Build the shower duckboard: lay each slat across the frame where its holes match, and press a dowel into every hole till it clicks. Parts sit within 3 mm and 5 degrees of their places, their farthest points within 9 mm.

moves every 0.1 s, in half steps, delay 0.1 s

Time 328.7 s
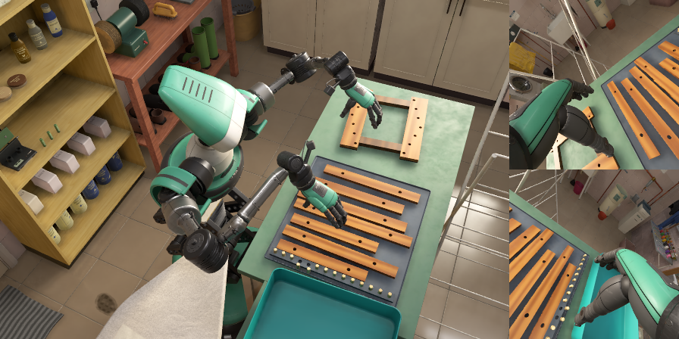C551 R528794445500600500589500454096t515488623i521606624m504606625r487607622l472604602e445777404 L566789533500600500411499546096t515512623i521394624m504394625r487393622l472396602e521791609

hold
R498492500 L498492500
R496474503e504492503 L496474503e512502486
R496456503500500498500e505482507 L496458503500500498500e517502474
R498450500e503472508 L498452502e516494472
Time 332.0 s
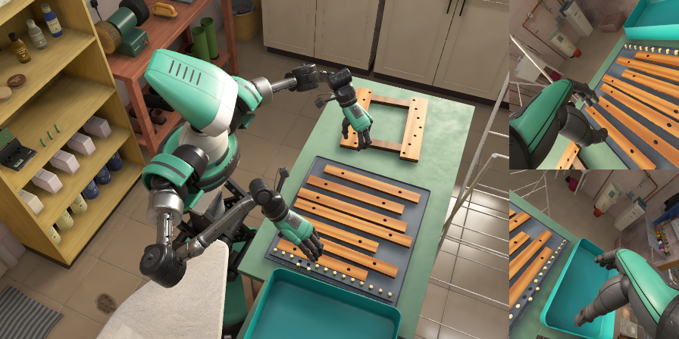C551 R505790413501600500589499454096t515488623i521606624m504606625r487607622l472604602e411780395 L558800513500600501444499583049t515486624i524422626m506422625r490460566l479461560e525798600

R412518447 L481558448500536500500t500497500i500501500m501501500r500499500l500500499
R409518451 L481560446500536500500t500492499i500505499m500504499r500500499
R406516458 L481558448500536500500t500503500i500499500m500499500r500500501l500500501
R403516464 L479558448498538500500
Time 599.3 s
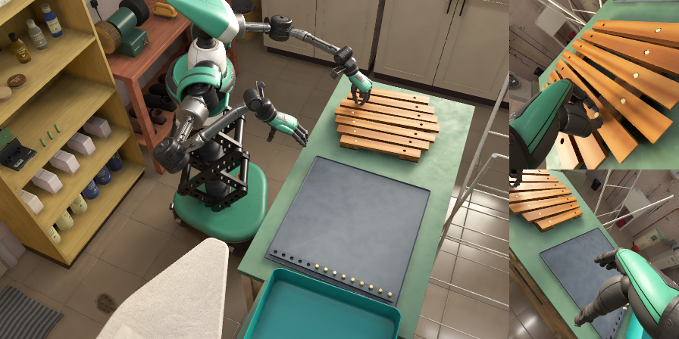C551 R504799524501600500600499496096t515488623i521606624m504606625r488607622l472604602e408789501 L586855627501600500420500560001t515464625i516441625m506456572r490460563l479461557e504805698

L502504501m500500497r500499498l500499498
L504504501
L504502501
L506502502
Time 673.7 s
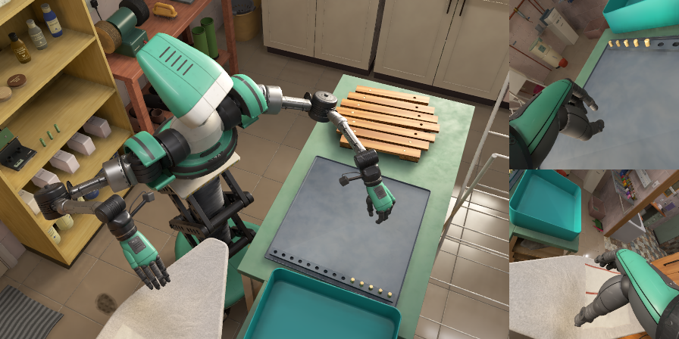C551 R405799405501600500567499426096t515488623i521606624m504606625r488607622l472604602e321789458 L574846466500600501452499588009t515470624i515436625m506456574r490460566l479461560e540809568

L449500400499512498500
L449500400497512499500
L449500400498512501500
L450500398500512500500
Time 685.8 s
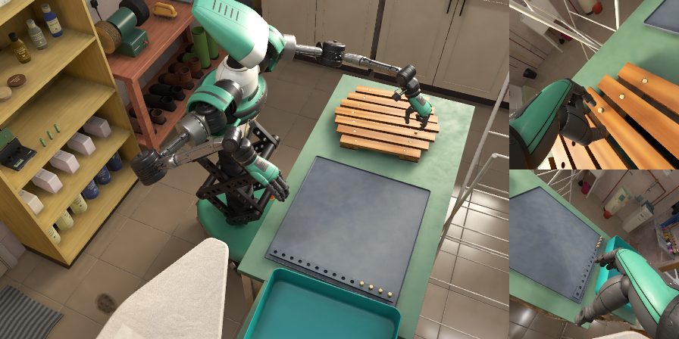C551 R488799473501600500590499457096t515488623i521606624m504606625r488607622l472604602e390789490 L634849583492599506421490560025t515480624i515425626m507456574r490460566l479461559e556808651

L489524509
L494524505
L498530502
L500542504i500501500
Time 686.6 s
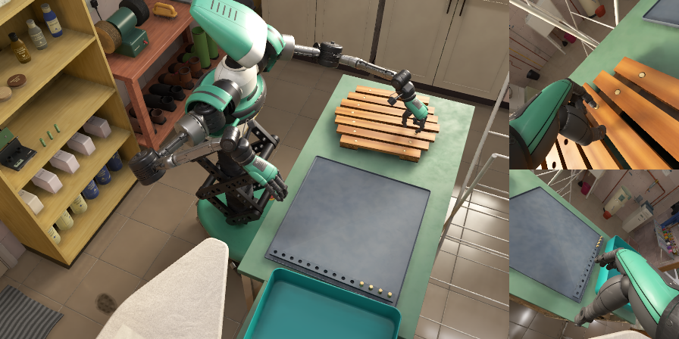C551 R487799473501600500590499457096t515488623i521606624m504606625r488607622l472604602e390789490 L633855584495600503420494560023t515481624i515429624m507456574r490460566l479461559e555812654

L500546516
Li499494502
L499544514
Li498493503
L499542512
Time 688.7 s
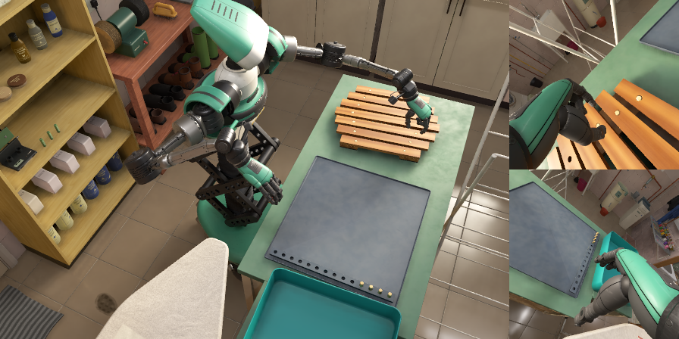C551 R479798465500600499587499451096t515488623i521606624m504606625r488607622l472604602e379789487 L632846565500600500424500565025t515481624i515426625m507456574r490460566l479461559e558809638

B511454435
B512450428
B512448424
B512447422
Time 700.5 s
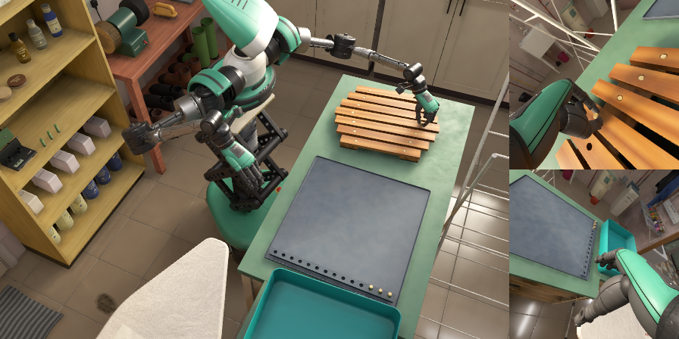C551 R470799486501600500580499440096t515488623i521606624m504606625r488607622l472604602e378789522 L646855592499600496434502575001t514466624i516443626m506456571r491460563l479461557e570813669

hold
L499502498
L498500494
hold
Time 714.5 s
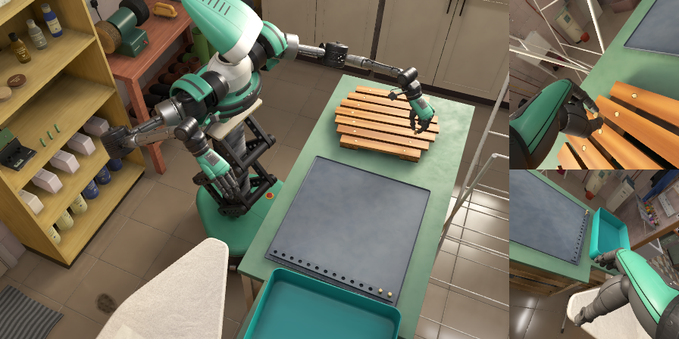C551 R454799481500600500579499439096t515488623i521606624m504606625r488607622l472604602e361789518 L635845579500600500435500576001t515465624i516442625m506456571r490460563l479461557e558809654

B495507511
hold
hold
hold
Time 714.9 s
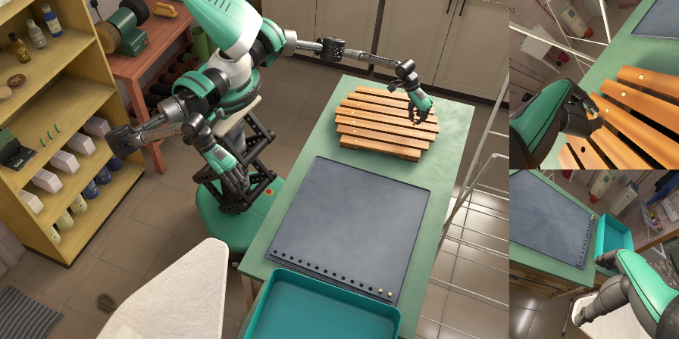C551 R456799483501600500580500441096t515488623i521606624m504606625r488607622l472604602e363789518 L635845584500600500434500575001t515465624i516442625m506456571r490460563l479461557e557809658

hold
hold
L508498519498496501500
L518496532498492501500
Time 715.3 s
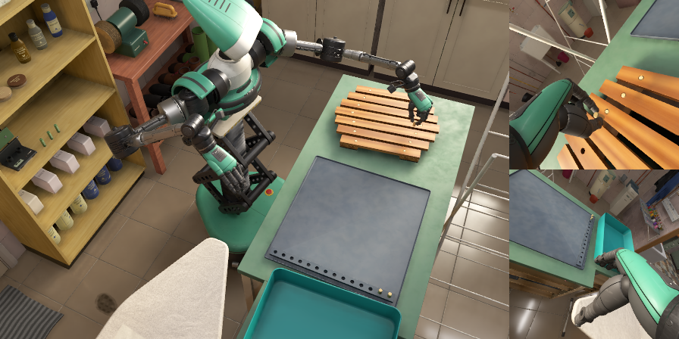C551 R456799483501600500580499441096t515488623i521606624m504606625r488607622l472604602e363789518 L636845586500600500433500574001t515465624i516442625m506456571r490460563l479461557e557808658

L529492556499486502500
L538490572497480503500
L541492580497478503500
L539498574497480503500
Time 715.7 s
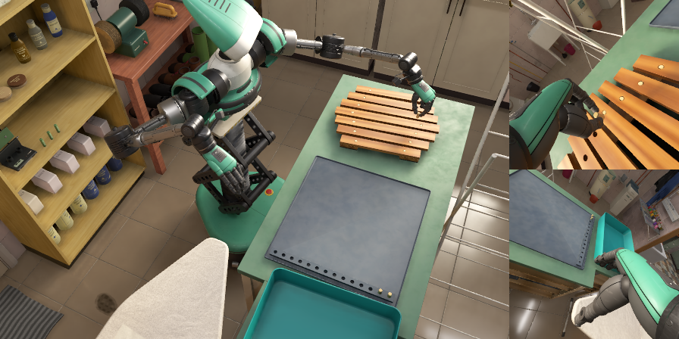C551 R456799483501600500580499441096t515488623i521606624m504606625r488607622l472604602e363789518 L643844599498600498424500565001t515465624i516442625m506456571r490460563l479461557e557807663

L525508549499488502500
L513516523498494501500
L504514507500498500500
hold
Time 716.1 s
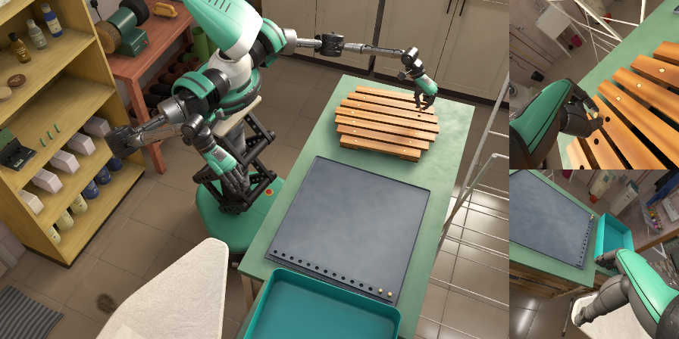C551 R456799483501600500580500441096t515488623i521606624m504606625r488607622l472604602e363789518 L647846606497600496420500560001t515465624i516442625m506456571r490460563l479461557e557807665

hold
hold
L499514496
L498528494
L499532496499498498500
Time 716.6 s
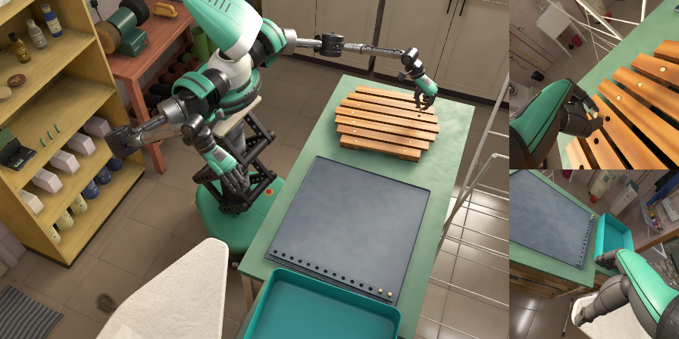C551 R456799483501600500580499441096t515488623i521606624m504606625r488607622l472604602e363789518 L646848606497600496420500561001t515465624i516442625m506456571r490460563l479461557e557808664

L500522500499498498500
L501516502
L500512500
hold
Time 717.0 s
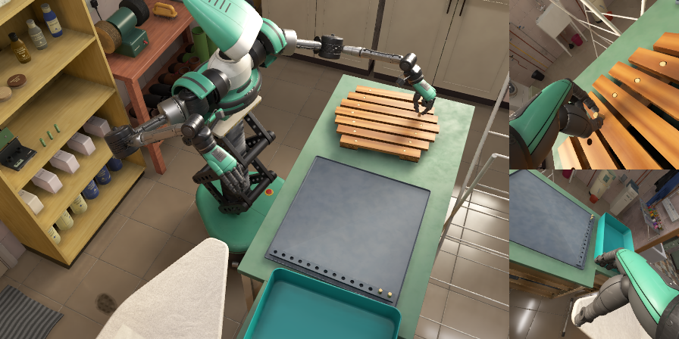C551 R456799483501600500580499441096t515488623i521606624m504606625r488607622l472604602e363789518 L646853605498600496420501560001t515465624i516442625m506456571r490460563l479461557e556810664

hold
hold
L501506502
L501510504
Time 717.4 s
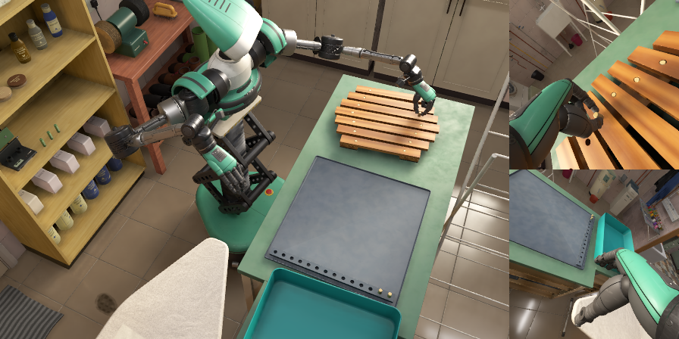C551 R456799483501600500580499441096t515488623i521606624m504606625r488607622l472604602e363789518 L646853605498600496420501560001t515465624i516442625m506456571r490460563l479461557e556810664

L502510506
hold
L501504502
L499502498
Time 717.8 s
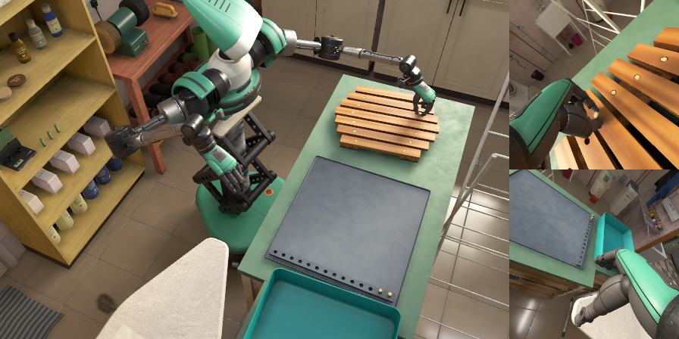C551 R456799483501600500580499441096t515488623i521606624m504606625r488607622l472604602e363789518 L647855606498600496420501560001t515465624i516442625m506456571r490460563l479461557e556811664

hold
hold
hold
hold
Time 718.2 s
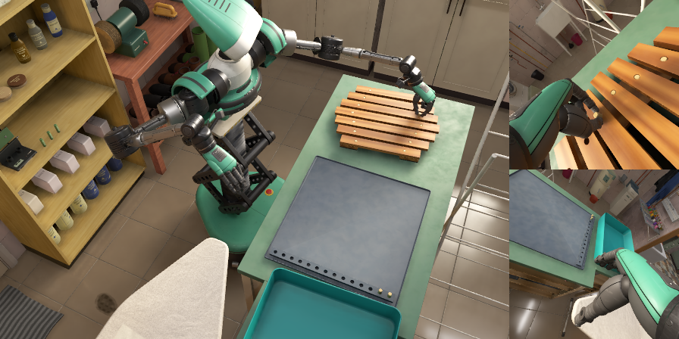C551 R456799483501600500580499441096t515488623i521606624m504606625r488607622l472604602e363789518 L647855606498600496420501560001t515465624i516442625m506456571r490460563l479461557e556811664

Li500502500
L500498500t500499500i500501500
Lt500501500i500499500
L500496500t500502500
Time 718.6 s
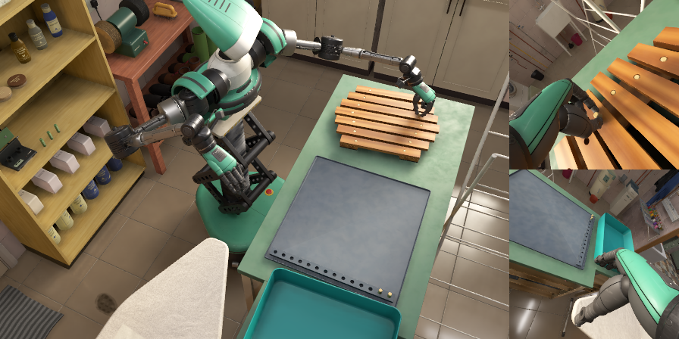C551 R456799483501600500580499441096t515488623i521606624m504606625r488607622l472604602e363789518 L647855606498600496420501560002t515465624i516441626m506456571r490460563l479461557e556811664

L498486501t500502500i500498500
L497474503502500501500t500503500i499497500
L493472506507500504500t500506500i499494500m500500501
L488478508512500507500t500511500i499488500m500500502r500500502l500500502
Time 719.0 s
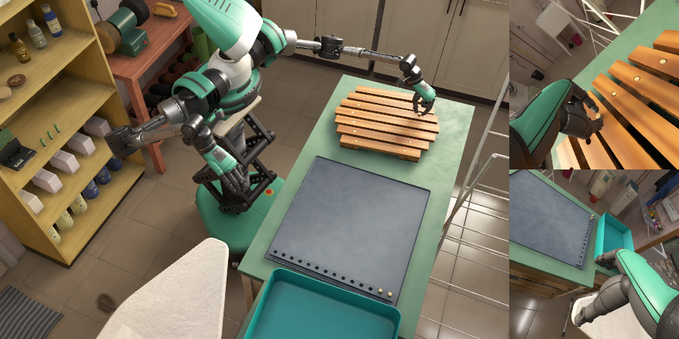C551 R456799483501600500580499441096t515488623i521606624m504606625r488607622l472604602e363789518 L646852606497600498420499560006t514468624i515439625m506456571r490460563l479461557e556809664

L486484508513500509500t501511500i500488500m500500502
L488488508511500507500m500500502r500500502
L493492504t500504500i500496500l500500501
Lm500500501r500500501
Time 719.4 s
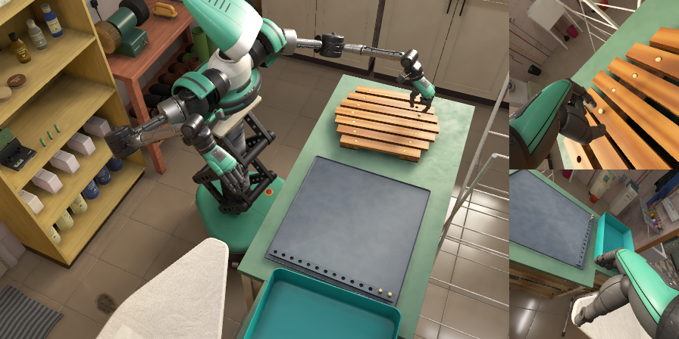C551 R456799483501600500580500441096t515488623i521606624m504606625r488607622l472604602e363789518 L643849608492600506420490559023t515480624i515427625m506456573r490460565l478461559e557807664

Lm500500501
hold
L498502501
L491510505502502499500
L484518511
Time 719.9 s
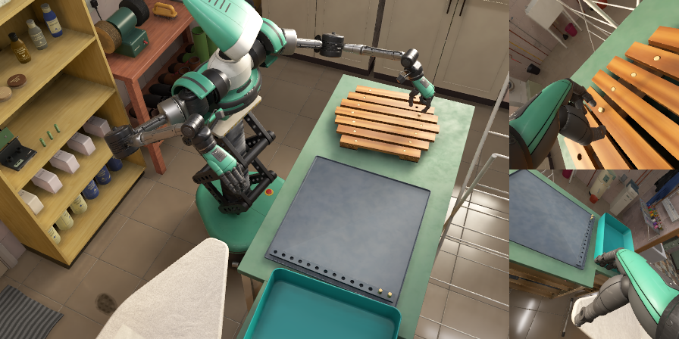C551 R456799483501600500580500441096t515488623i521606624m504606625r488607622l472604602e363789518 L643849608492600506420490560025t515481624i515426625m506456574r490460566l478461559e557808665

L488524508501502502500
L495526506
L500530500e498504501
L501542502
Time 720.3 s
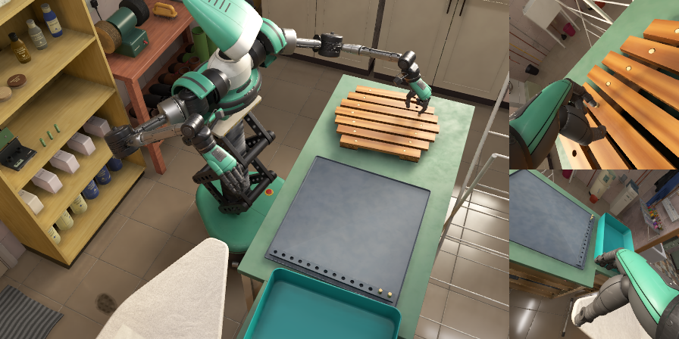C551 R456799483501600500580499441096t515488623i521606624m504606625r488607622l472604602e363789518 L641852609492600506421491561024t515481624i515427625m506456574r490460566l478461559e556809667

L499550504
L500554506i499496501
L499554511
L499554517i499493502
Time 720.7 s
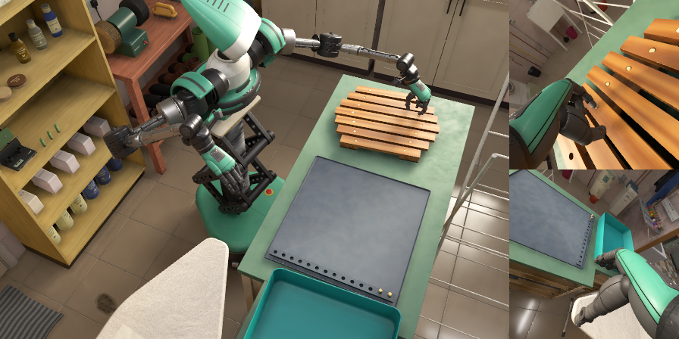C551 R455799483501600500580499441096t515488623i521606624m504606625r488607622l472604602e363789519 L642854609495600503421494561022t515481624i515431623m506456574r490460566l478461559e556810667

L499552517i499492503
Li499492503
hold
Li499490502
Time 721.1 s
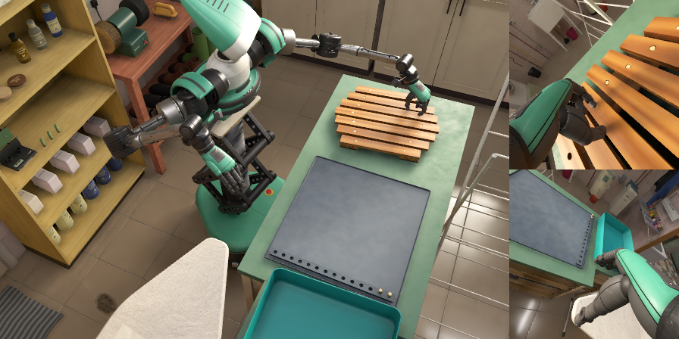C551 R455799483501600500580499441096t515488623i521606624m504606625r488607622l472604602e363789518 L642855610495600503421494561023t515481624i516429625m506456574r490460566l478461559e555810668

L499544511i499490502
L500528508i499490502
L501510504508500506500i499490502
L503482497504500501500i498490501
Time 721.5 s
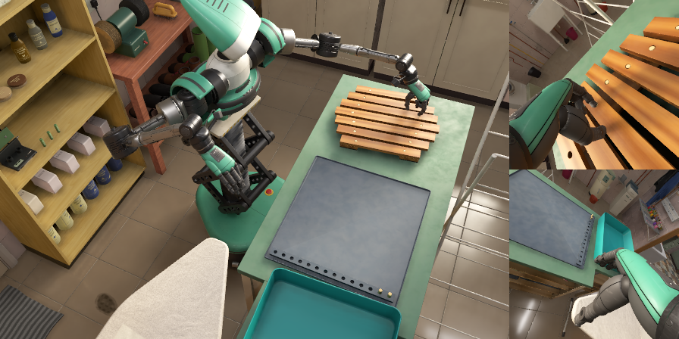C551 R455799483501600500580499441096t515488623i521606624m504606625r488607622l472604602e363789518 L641855610494600504421493561024t515481624i516427626m506456574r490460566l478461559e555810668

L506458492499498496500
L508448491493498492500i499500499
L503458495493500492500i501506499
L501478498496500495500i501507499
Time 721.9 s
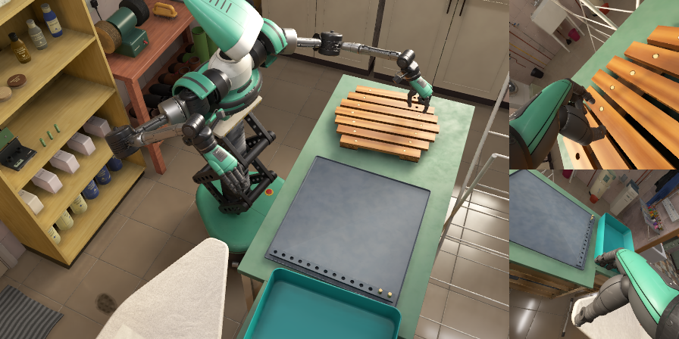C551 R457799483501600500580499441096t515488623i521606624m504606625r488607622l472604602e363789518 L643847609498600502420498560028t515481624i514420626m506456574r490460566l478461559e556808670

hold
L502502499
hold
hold
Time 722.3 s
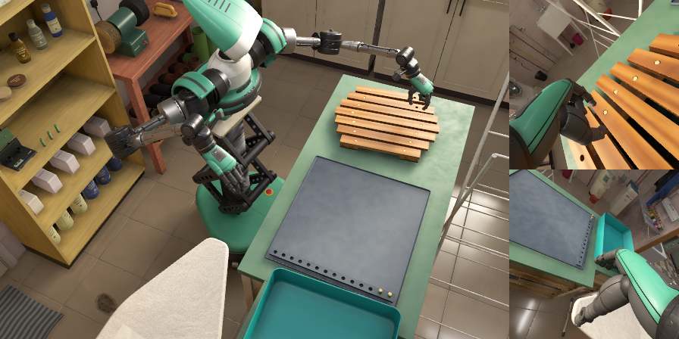C551 R456799483501600500580499441096t515488623i521606624m504606625r488607622l472604602e363789518 L643846608500600501420499560025t515481624i515425626m506456574r490460566l478461559e556808670

hold
B502498497
B506492489
B513483478
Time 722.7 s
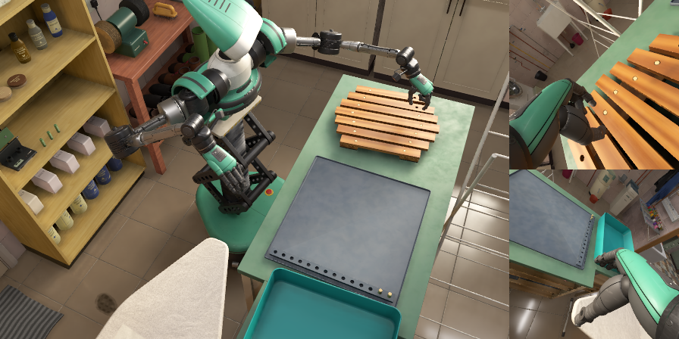C551 R455799483501600500580499440096t515488623i521606624m504606625r488607622l472604602e362789518 L643846607500600500421499561025t515481624i515425626m506456574r490460566l478461559e556808667

B519473467
B525464456
B530457446
B534451439
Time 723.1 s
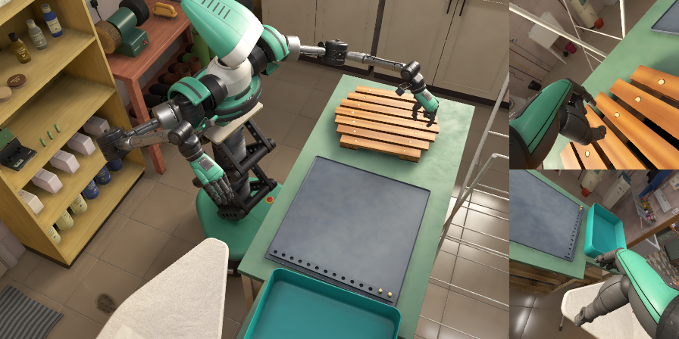C551 R441799468500600500573499432096t515488623i521606624m504606625r488607622l472604602e350789512 L640846571499600500428499569025t515481624i515425626m506456574r490460566l478461559e561808636

B536447434
B537444431
B537444429
B537444430
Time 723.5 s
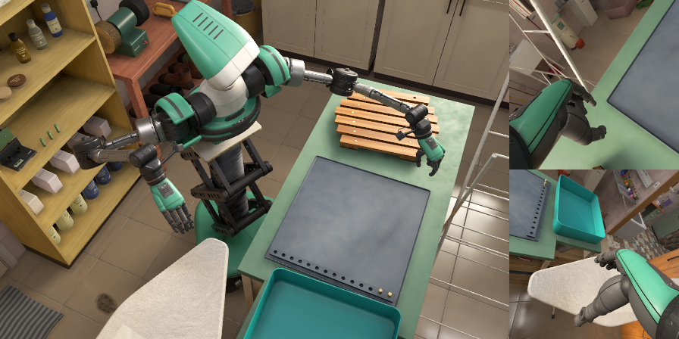C551 R410799444500600500559500419096t515488623i521606624m504606625r488607622l472604602e329789505 L626846506500600501443499582025t515481624i515425626m506456574r490460566l478461559e561808585

B536446432
B533450438
B530457445
B525464454
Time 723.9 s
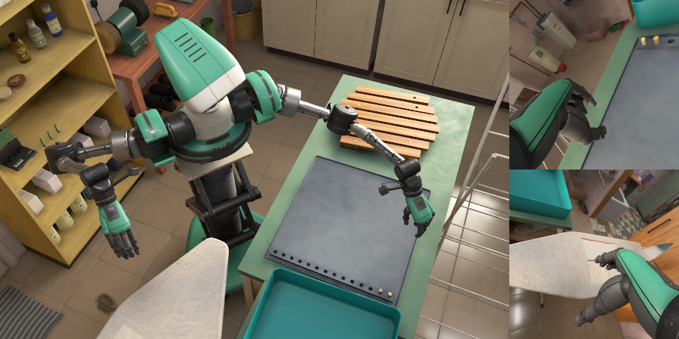C551 R375799427501600500542500409096t515488623i521606624m504606625r488607622l472604602e309789503 L599846447500600501459499591025t515481624i515425626m506456574r490460566l478461559e551808539

B520472463
B514481475
B508490487
hold
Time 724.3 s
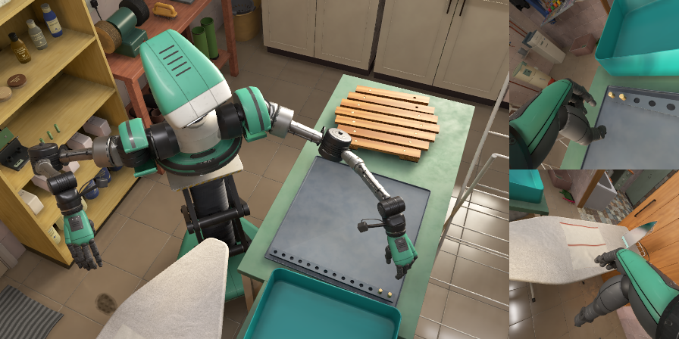C551 R357799421501600500533500406096t515488623i521606624m504606625r488607622l472604602e300789503 L581846420500600501468499595025t515481624i515425626m506456574r490460566l478461559e545808520

hold
hold
hold
hold
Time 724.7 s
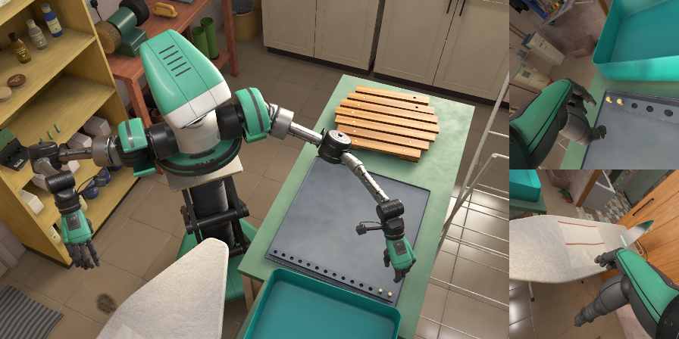C551 R357799422500600499533499406096t515488623i521606624m504606625r488607622l472604602e300789504 L582846420500600501468499595025t515481624i515425626m506456574r490460566l478461559e545808520

hold
hold
hold
L489500491t500497500i500505500
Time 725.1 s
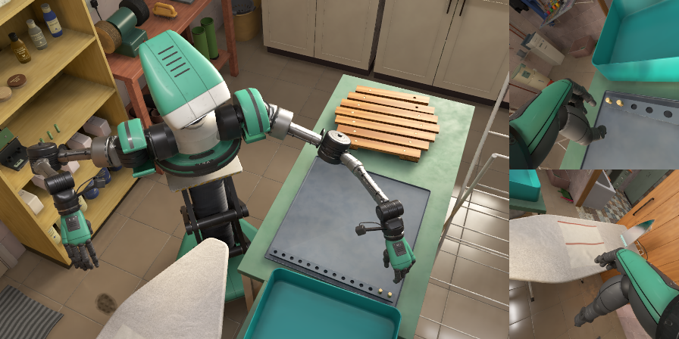C551 R357799422500600500533500406096t515488623i521606624m504606625r488607622l472604602e300789503 L582846420500600501468499595025t515481624i515425626m506456574r490460566l478461559e545808520

L475502480t500492500i500506500
L463508470t500490500i500506500
L460514467497500500500t500496500i500507500
L470518476t500496500
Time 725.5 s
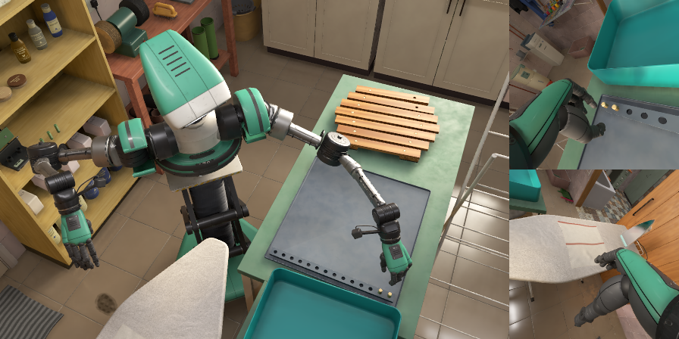C551 R357799422500600500533499406096t515488623i521606624m504606625r488607622l472604602e300789503 L576847415500600501468499595014t515473624i515431626m506456574r490460566l478461559e543809517

L483520489t500497499i500506499m500500499
L496514499t500499500i500502500m500501500
Lt500499500
L500500500i500499500m500500501
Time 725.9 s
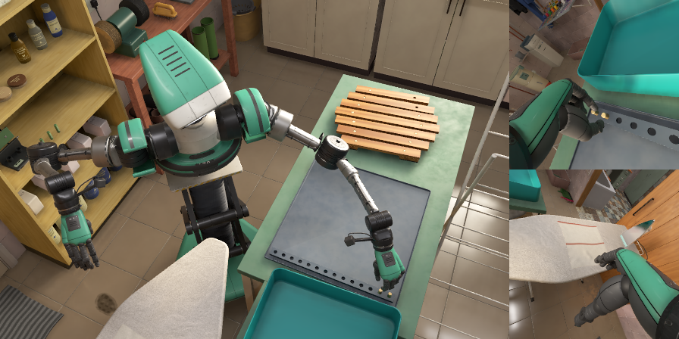C551 R357799422500600500533499406096t515488623i521606624m504606625r488607622l472604602e300789503 L573850413500600500468500595009t515471624i515436626m506457574r490460566l478461559e542811516

hold
L501502498
L502512494
L505524491
L503530490
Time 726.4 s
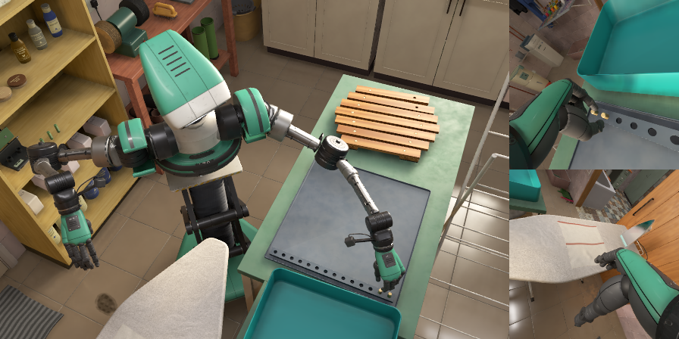C551 R357799422500600500533499406096t515488623i521606624m504606625r488607622l472604602e300789503 L573852412500600499468500595009t515470624i515436625m506457575r490460566l478461559e541812515

L503532493
L501528496
L501520498
L502510501
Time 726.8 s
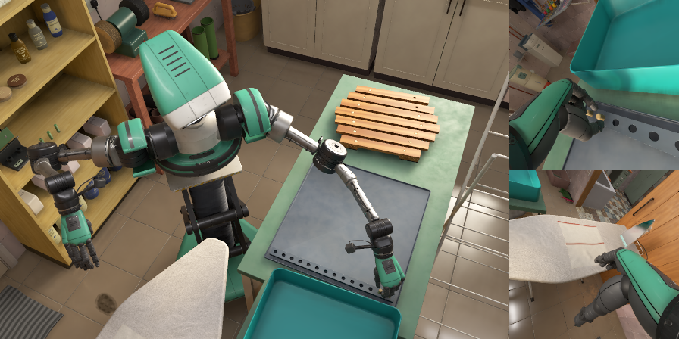C551 R357799422500600500533500406096t515488623i521606624m504606625r488607622l472604602e300789503 L574858411500600500469500595009t515470624i515436625m506457575r490460566l478461559e540813513

hold
hold
hold
Lt500495500i500505500
hold
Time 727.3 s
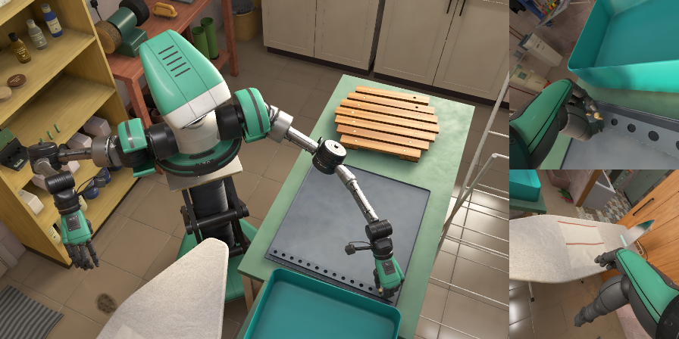C551 R357799422500600500533499406096t515488623i521606624m504606625r488607622l472604602e300789503 L574859411500600500468500595008t515469624i515437626m506457575r490460566l478461559e540813514

Lt500495500i500505500
Lt500499500i500502500
Lt500498499i500503499m500500498r500500499l501500499
Lt500497499i500504499m500500497r500500498
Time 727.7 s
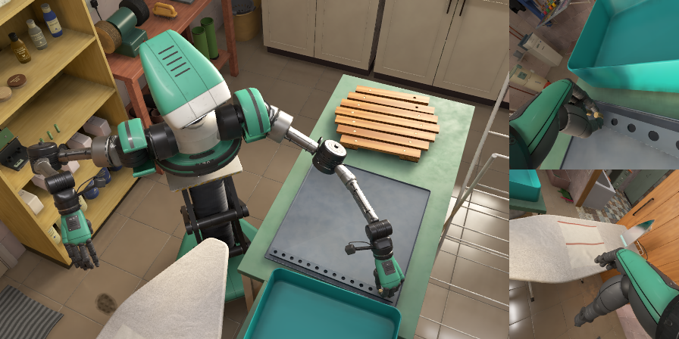C551 R357799422500600500533499406096t515488623i521606624m504606625r488607622l472604602e300789503 L574859411500600500468500595002t515466624i516441626m506456574r490460566l479461559e540813514

L500492500m500500497l500500498
L500480500m500500498r500499498
L500464500m500500498
L500448500i500502499
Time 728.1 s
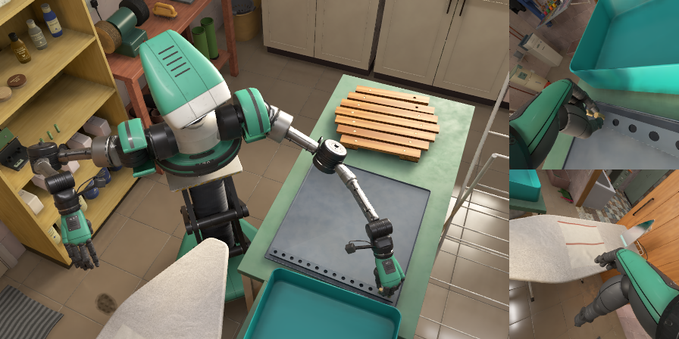C551 R357799422500600500533500406096t515488623i521606624m504606625r488607622l472604602e300789503 L574855411500600500469500595001t515466624i516442625m506456571r490459563l478461557e541812514

L500444500
L500450500502500501500
L500466500
hold
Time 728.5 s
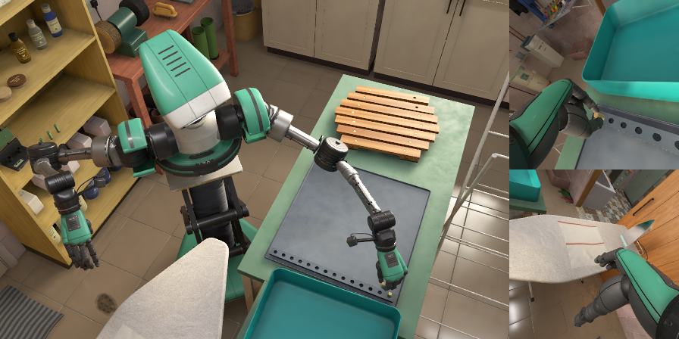C551 R357799422500600500533499406096t515488623i521606624m504606625r488607622l472604602e300789503 L574846411500600500468500595001t515465624i516442625m506456570r490459563l478461557e541809513

hold
L500500500
hold
B499501502
B496505506
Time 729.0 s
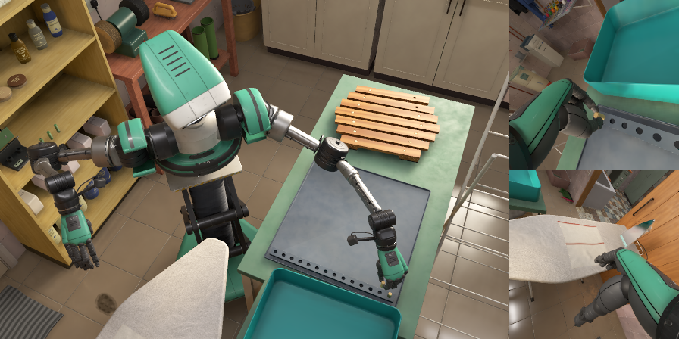C551 R357799422501600500533500406096t515488623i521606624m504606625r488607622l472604602e300789503 L574845411499600500468500595001t515465624i516442625m506456570r490459563l478461557e541809513

B492511514
B487517522
B483522529
B479527535
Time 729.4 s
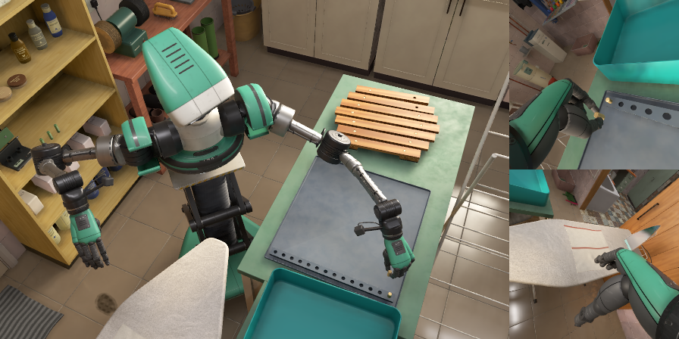C551 R368799424501600500538500408096t515488623i521606624m504606625r488607622l472604602e307789503 L586845426500600500463499593001t515465624i516442625m506456570r490459563l478461557e547809527

B475531540
B472534545
B469537550
B467539553
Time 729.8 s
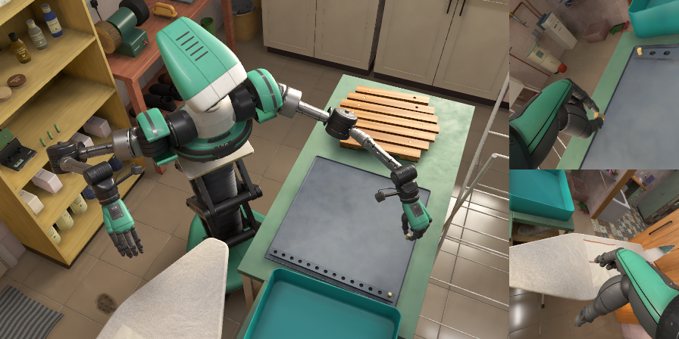C551 R392799434501600500550500413096t515488623i521606624m504606625r488607622l472604602e321789504 L608845464499600500451500587001t515465624i516442625m506456570r490459563l478461557e556809558

B466541555
B466542556
B466542556
B466540555
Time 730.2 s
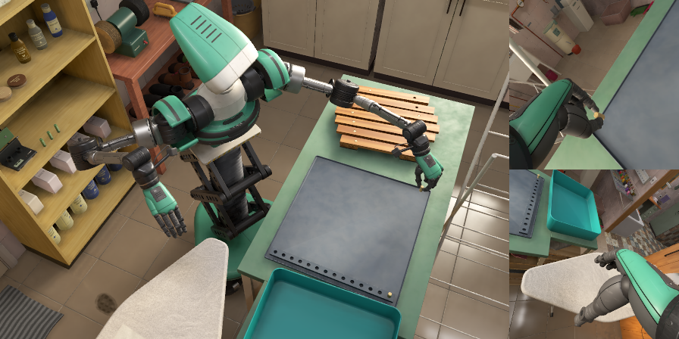C551 R421799451500600500564500423096t515488623i521606624m504606625r488607622l472604602e339789507 L629845515499600500437500578001t515465624i516442625m506456570r490459563l478461557e562809600

B467539553
B470537550
B473534545
B476530540
